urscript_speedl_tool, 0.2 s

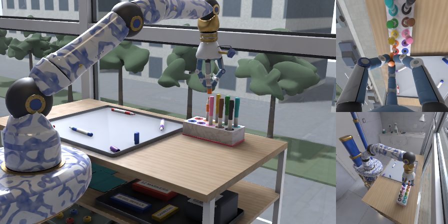R 149 257 1371, 7 99 8, -95 10 -30, 11, tips 0 -13 146, 10 5 146, -14 7 146. Base. Camera 1222, 1 25 97, 100 -2 0

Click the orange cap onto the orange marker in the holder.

speedl(in_tool([0.001, 0.001, 0.016, 0.00, 0.00, 0.00]), a=5)
rq_move(255)
set_thumb([0.000, 0.000, 0.000])
set_index([0.000, 0.000, 0.000])
set_middle([0.000, 0.000, 0.000])
set_base([0.000, 0.000, 0.00])
